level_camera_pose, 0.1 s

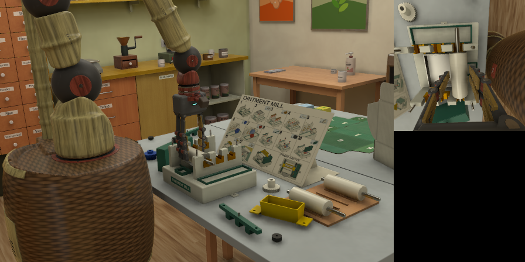R -37 426 1263, 0 100 0, -83 0 -55, 51. Base. Camera 1254, -2 28 96, 100 6 0
R491607566500600500417500445051 B500500500

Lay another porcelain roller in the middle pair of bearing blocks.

R492600565501600500417500445055
